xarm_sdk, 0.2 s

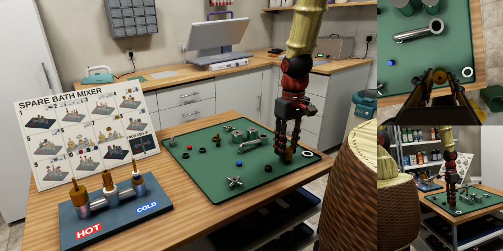R 407 -87 52, 0 1 -100, -25 -97 -1, 38. Base. Camera -19 533 486, 78 -46 -42, -54 -84 -7
arm.set_servo_cartesian([406.7, -86.7, 51.9, -179.6, 0.1, -14.6])
arm.set_gripper_position(245)
base.move(0.0, 0.0, 0.0)

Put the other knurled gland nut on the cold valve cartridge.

arm.set_servo_cartesian([417.2, -49.9, 73.6, -179.9, -0.3, -13.6])
arm.set_gripper_position(164)
base.move(0.1, 0.1, 0.0)
